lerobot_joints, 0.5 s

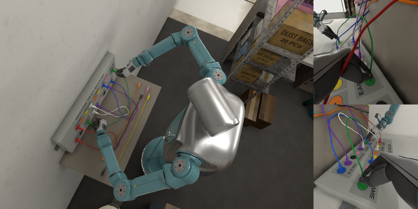R joints 95 52 -122 94 34 3 -11, 582 -221 183, 79 1 -62, -1 100 0, 0, tips 16 40 124, 16 56 125, 7 43 69. L joints 50 37 -73 82 56 -15 -64, 582 126 81, 79 0 -61, 0 100 1, 0, tips 17 -37 125, 16 -54 126, 7 -44 67. Torso joints 419. Base. Camera 225 421 1346, 3 -42 -91, -92 -37 14
{"right_j1.pos": 94.7, "right_j2.pos": 52.0, "right_j3.pos": -122.4, "right_j4.pos": 93.8, "right_j5.pos": 34.1, "right_j6.pos": 2.6, "right_j7.pos": -11.1, "right_grip.pos": 0, "right_thumb_x.pos": 16.4, "right_thumb_y.pos": 39.8, "right_thumb_z.pos": 124.3, "right_index_x.pos": 16.1, "right_index_y.pos": 56.0, "right_index_z.pos": 125.2, "right_middle_x.pos": 6.7, "right_middle_y.pos": 43.5, "right_middle_z.pos": 68.8, "left_j1.pos": 49.6, "left_j2.pos": 36.7, "left_j3.pos": -72.8, "left_j4.pos": 82.0, "left_j5.pos": 55.9, "left_j6.pos": -14.9, "left_j7.pos": -63.6, "left_grip.pos": 0, "left_thumb_x.pos": 16.5, "left_thumb_y.pos": -37.0, "left_thumb_z.pos": 124.5, "left_index_x.pos": 16.3, "left_index_y.pos": -53.5, "left_index_z.pos": 126.0, "left_middle_x.pos": 6.6, "left_middle_y.pos": -43.6, "left_middle_z.pos": 66.6, "t1.pos": 418.9, "forward.pos": 0.0, "left.pos": 0.0, "turn_left.pos": 0.0}

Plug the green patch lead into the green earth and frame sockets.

{"right_j1.pos": 96.8, "right_j2.pos": 47.8, "right_j3.pos": -125.9, "right_j4.pos": 87.8, "right_j5.pos": 35.2, "right_j6.pos": 6.2, "right_j7.pos": -8.6, "right_grip.pos": 0, "right_thumb_x.pos": 16.2, "right_thumb_y.pos": 53.1, "right_thumb_z.pos": 119.8, "right_index_x.pos": 18.1, "right_index_y.pos": 42.9, "right_index_z.pos": 120.4, "right_middle_x.pos": 6.8, "right_middle_y.pos": 43.6, "right_middle_z.pos": 63.5, "left_j1.pos": 56.9, "left_j2.pos": 35.0, "left_j3.pos": -81.1, "left_j4.pos": 75.5, "left_j5.pos": 68.6, "left_j6.pos": -10.5, "left_j7.pos": -70.4, "left_grip.pos": 0, "left_thumb_x.pos": 15.4, "left_thumb_y.pos": -43.9, "left_thumb_z.pos": 122.6, "left_index_x.pos": 17.2, "left_index_y.pos": -46.3, "left_index_z.pos": 123.7, "left_middle_x.pos": 6.6, "left_middle_y.pos": -44.1, "left_middle_z.pos": 67.3, "t1.pos": 418.9, "forward.pos": 0.0, "left.pos": 0.0, "turn_left.pos": 0.0}
